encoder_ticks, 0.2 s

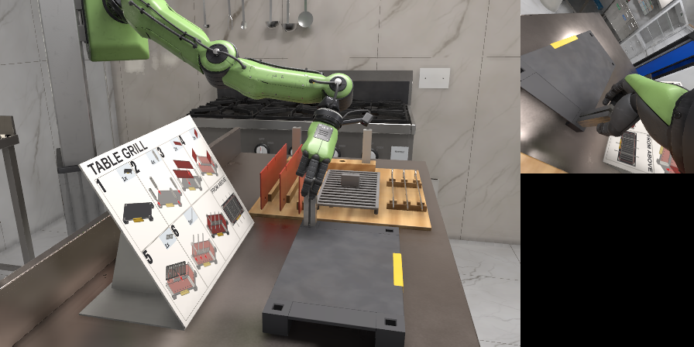R joints 36 48 33 -97 83, 335 -668 992, -23 19 -96, -61 -79 -1, 40, tips 15 19 124, 24 74 125, 6 74 125, -10 40 66. Torso joints 865. Base. Camera -136 -1479 1318, 38 88 -30, 91 -40 -2
2461,2597,2423,945,2990,40,15,19,124,24,74,125,6,74,125,-10,40,66,865,0,0,2048

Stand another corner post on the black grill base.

2462,2596,2419,950,2992,40,15,19,124,24,73,125,6,74,125,-9,40,66,878,0,0,2048
